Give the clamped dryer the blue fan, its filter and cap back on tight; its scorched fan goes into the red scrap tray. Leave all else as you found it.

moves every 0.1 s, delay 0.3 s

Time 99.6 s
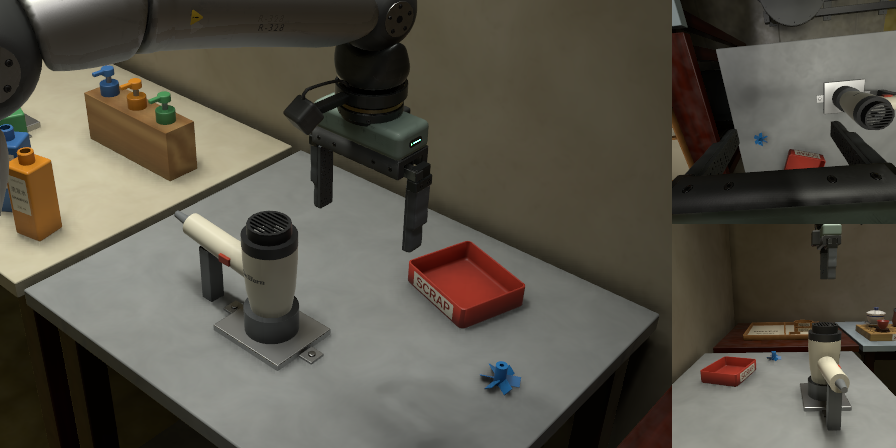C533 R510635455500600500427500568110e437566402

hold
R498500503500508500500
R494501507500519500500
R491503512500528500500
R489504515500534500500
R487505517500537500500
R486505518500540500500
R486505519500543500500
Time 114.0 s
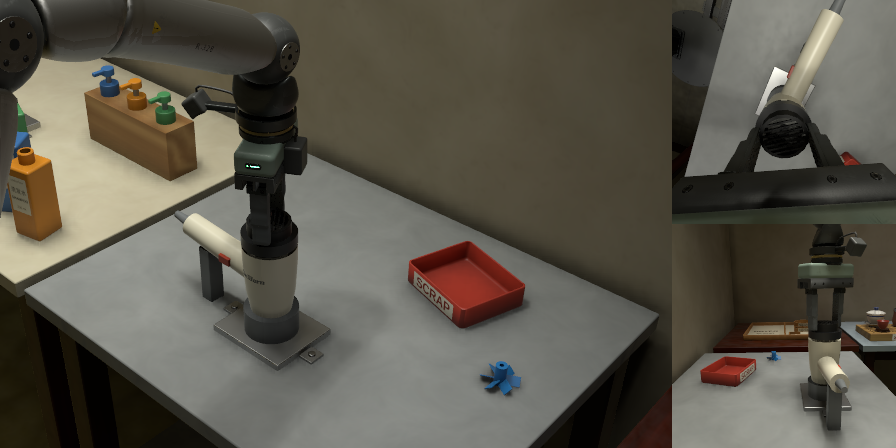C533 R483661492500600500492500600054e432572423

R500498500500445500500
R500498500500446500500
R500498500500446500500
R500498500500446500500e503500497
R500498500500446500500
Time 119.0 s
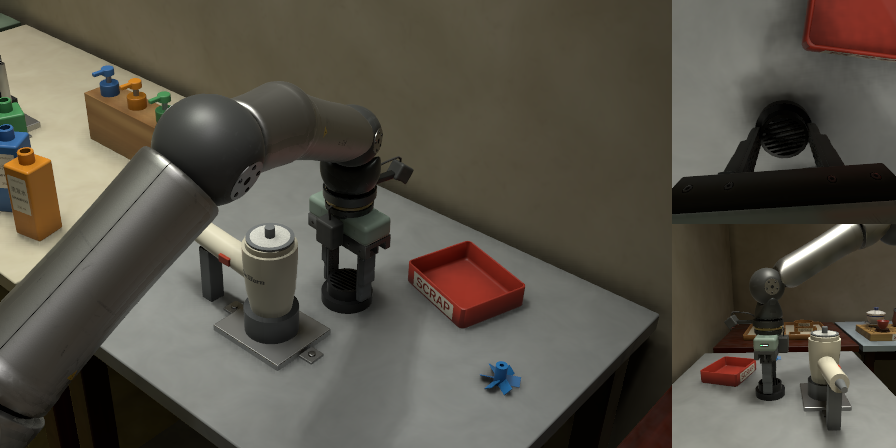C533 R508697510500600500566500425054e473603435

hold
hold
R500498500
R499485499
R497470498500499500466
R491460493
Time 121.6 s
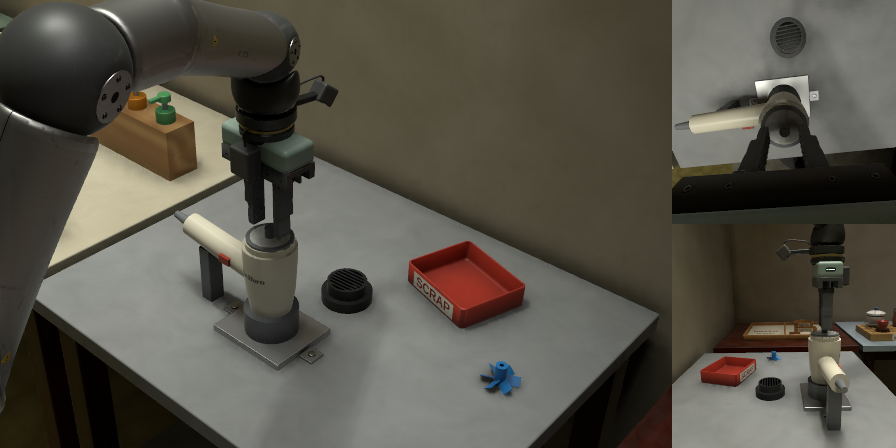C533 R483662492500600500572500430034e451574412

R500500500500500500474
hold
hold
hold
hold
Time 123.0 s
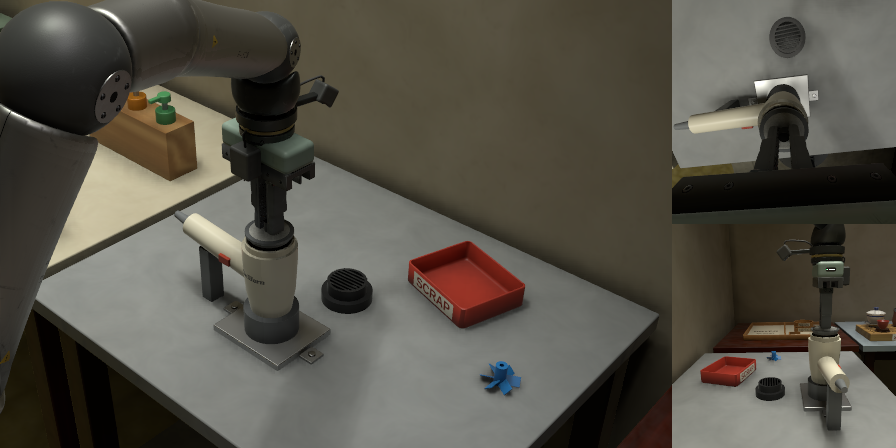C533 R482659490500600500571500430012e448572410

R493527460500503500500
R494535465500503500500
R495541472499503500500
R496545479500503500500
R498548486500503500500
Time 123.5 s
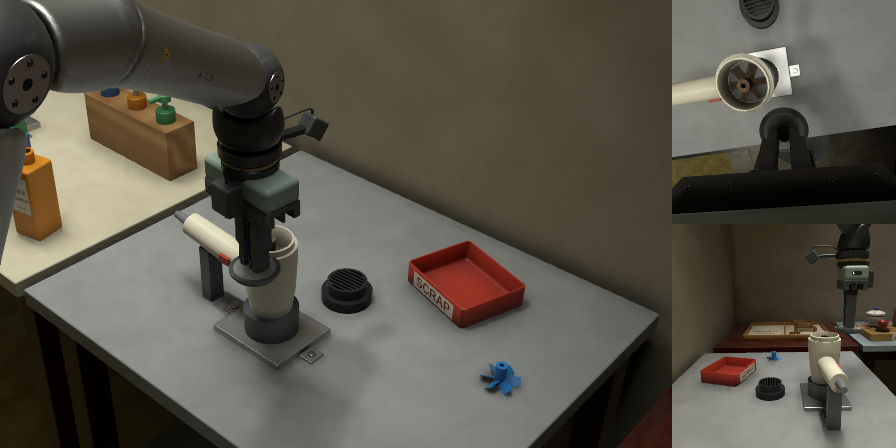C533 R478666470500600500567500426012e438566400

R498547491500502500500
R499540496500502500500
R500531499
R500520500
R500510500
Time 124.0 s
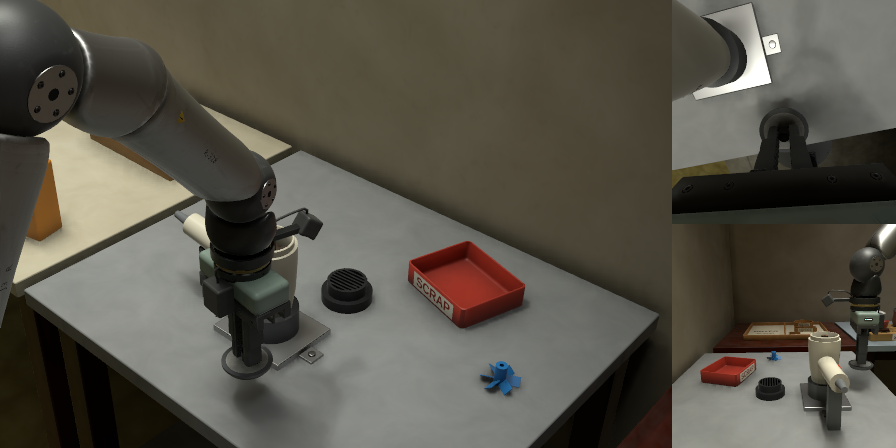C533 R477691461500600500564500423012e447570404

R500503500
hold
hold
R500500500500500500514
hold
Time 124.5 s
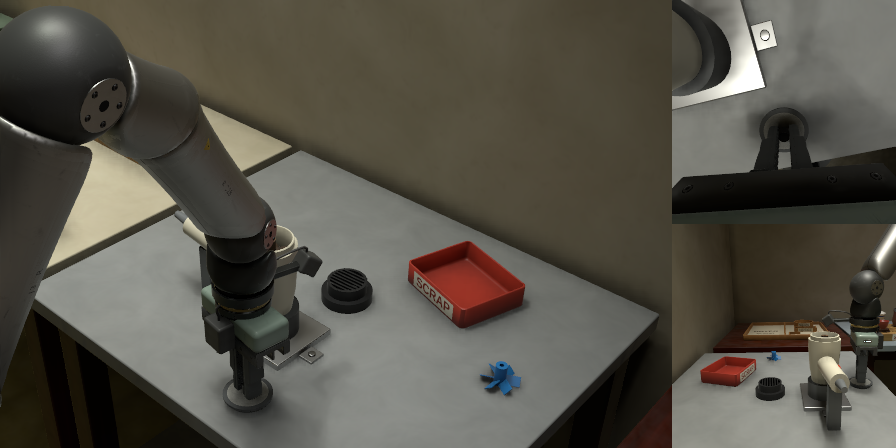C533 R477699461500600500563500422012e451573407

hold
hold
R500491500
R500475500
R500460503500499500497
R501452508500498500500
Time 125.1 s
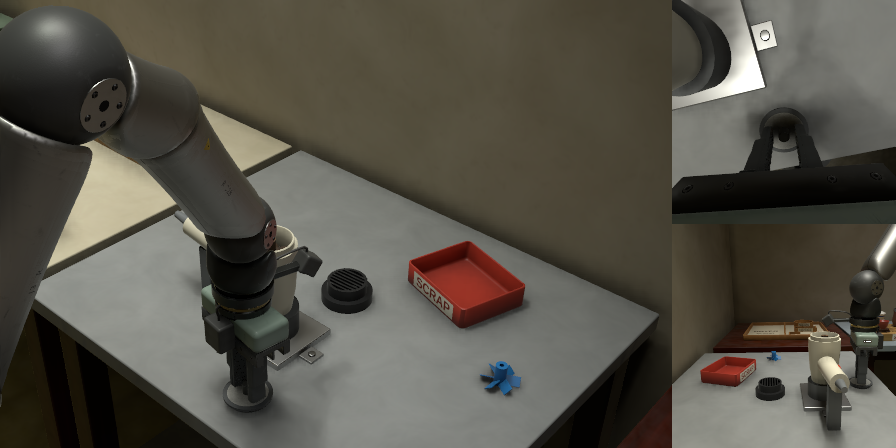C533 R477699461500600500563500422026e450572406

R503450515500497500500
R504452522500496500500
R506457530499496501500
R507462537500497501500
R508472542500497500500
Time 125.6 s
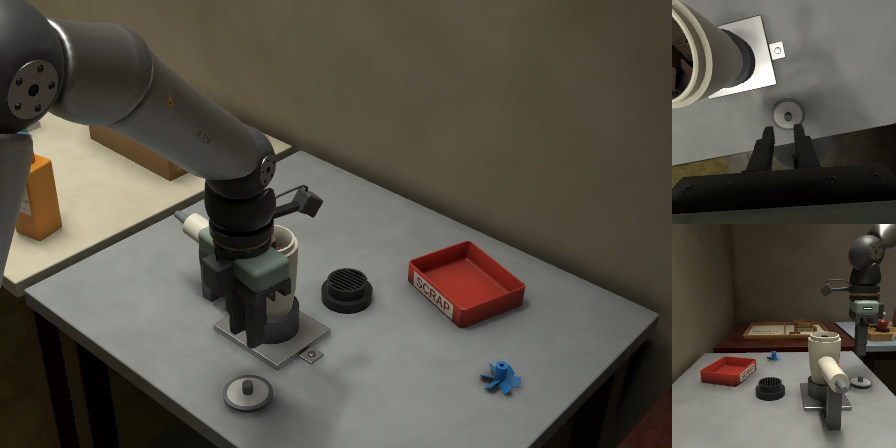C533 R478675466501600500566500425023e439567400

R508482544500497500500
R507495538500497500500
R505508523500498500500
R502511511
hold
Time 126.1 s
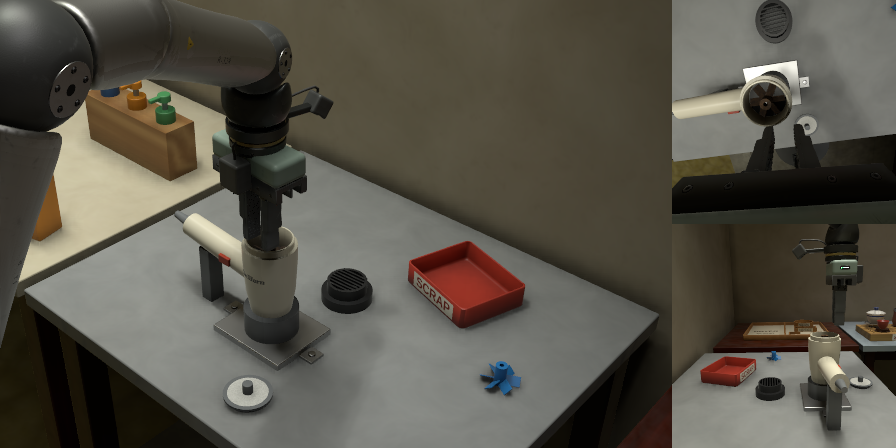C533 R482659489500600500571500429023e448572409

hold
R500500500
R500500500500499500500
R500500500
hold
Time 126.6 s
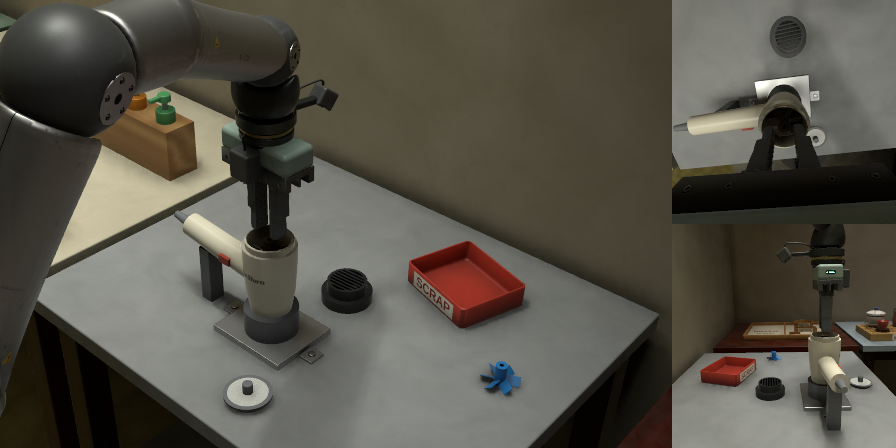C533 R483662492500600500571500430023e451574412

R500504500
R500511500
R500515500
R500514500
R500509500
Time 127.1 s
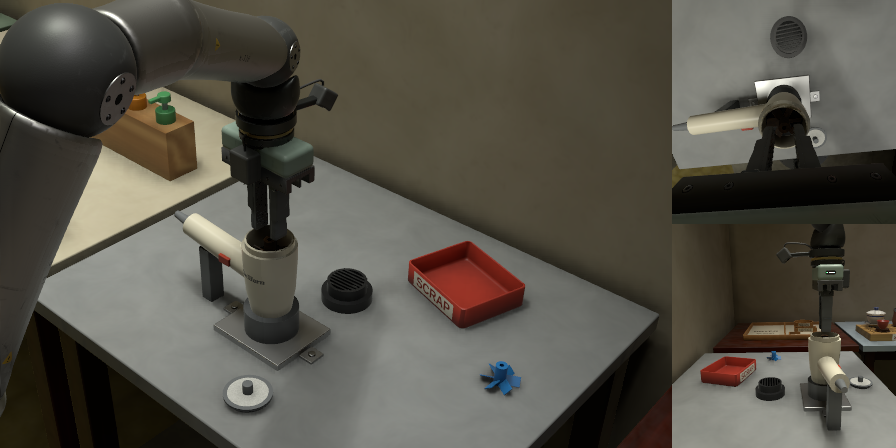C533 R483664492500600500572500430023e451575412

R500504500
hold
R499500500500500500486
hold
R500500500
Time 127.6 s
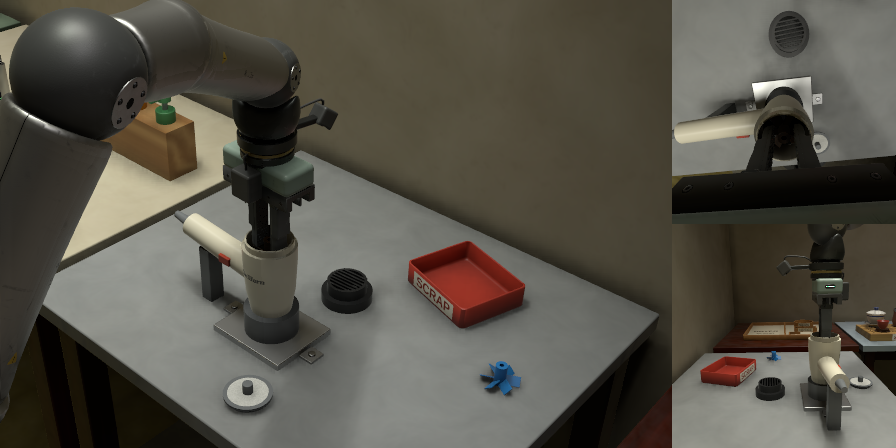C533 R483668492500600500572500430023e453575413

hold
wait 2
R500491500
R500481500
R502471501501501499500
R507469503
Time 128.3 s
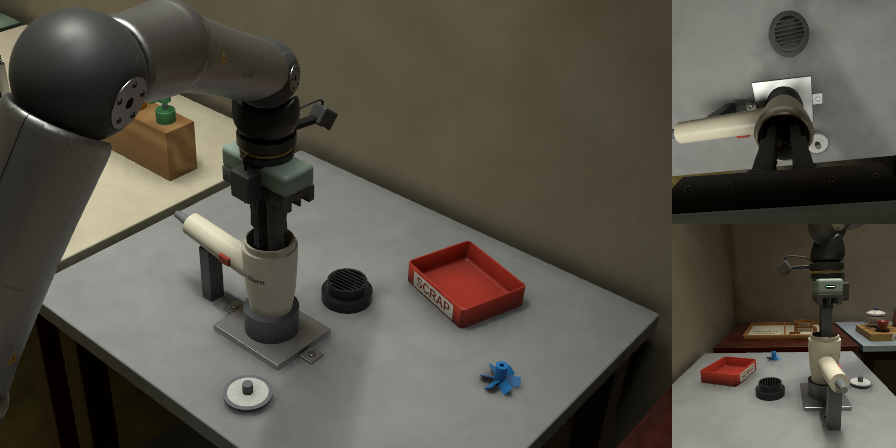C533 R483667491499600499572500430015e452575413

R518486506500502500500
R531500509500503500500
R540509512500504500500
R544515514501504499500
R545520514501504499500
